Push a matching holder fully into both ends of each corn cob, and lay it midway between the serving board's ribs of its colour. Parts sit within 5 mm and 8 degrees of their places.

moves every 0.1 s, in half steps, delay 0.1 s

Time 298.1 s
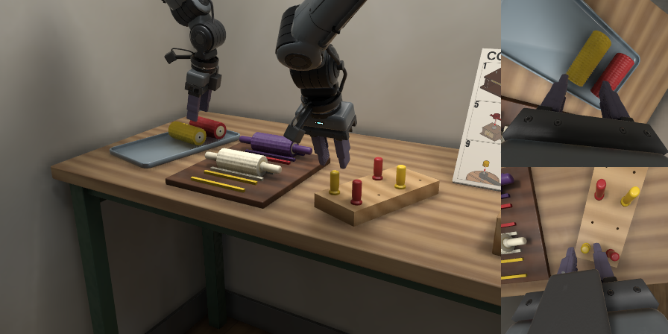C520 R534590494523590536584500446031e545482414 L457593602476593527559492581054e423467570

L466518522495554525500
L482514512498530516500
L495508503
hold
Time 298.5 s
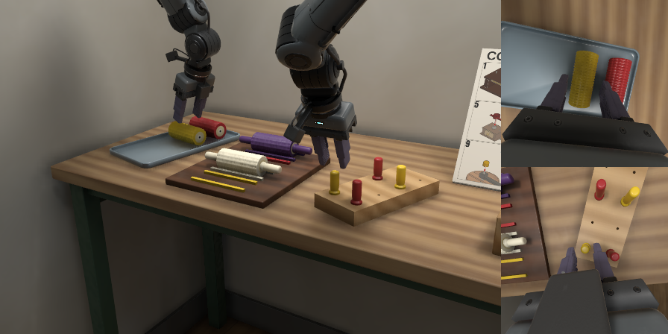C520 R535590494523591536584500446031e545482414 L453596604473591530574500568054e426468572

L502500499500500500500
L502500499
hold
L500502500
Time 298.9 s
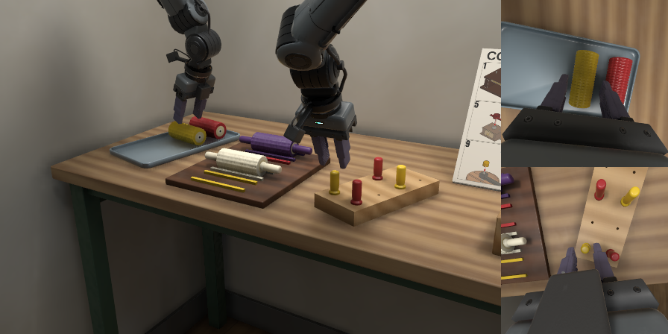C520 R535590494523591536584500446031e545482414 L453596604473591530574500568054e426468572

R501508502 L498508501
R502518503 L498518504
R504534507 L496534505499500498500
R504546507 L494544506
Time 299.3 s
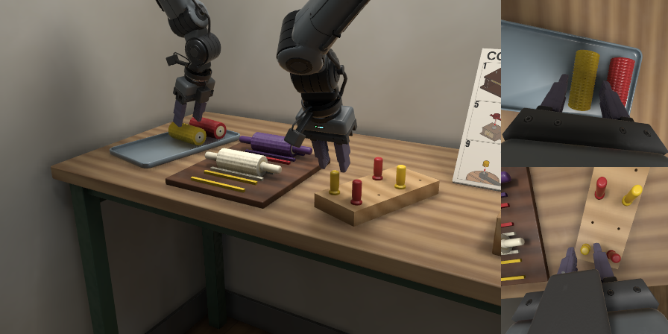C520 R535596495523590536584500446031e545484417 L452602605473592530574500568054e429471571

R503544505 L494544506
R502536506500500500469 L496538505498500501460
R502524503 L498524504500498500460
R502512503 L499510503500500500460
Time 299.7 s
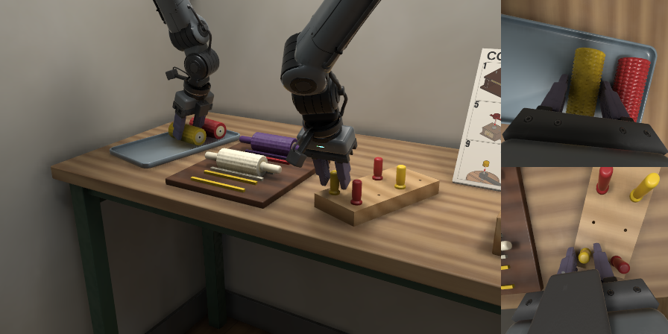C520 R536602496523590536584500446029e544487423 L452608606473592529573500568054e436476569

L499504498
hold
L500500500500500500460
L500500500500500500490
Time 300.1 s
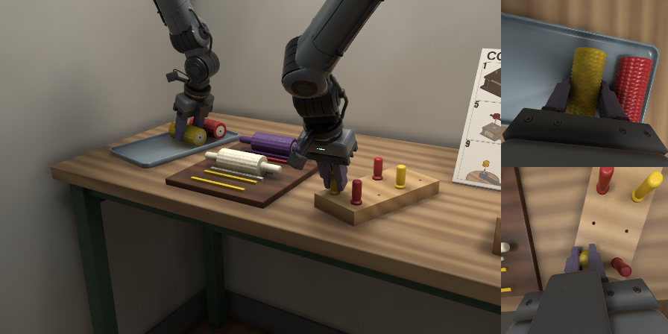C520 R536603496523590536584500446017e544487424 L452609606473592529574500568046e436476569

L500500500500500500490
L500500500500500500490
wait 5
R500488500 L498488501
R500470500 L500470500
R497440499e508484461 L502444499499498498500
R498418501500500500500 L512426492497498495500
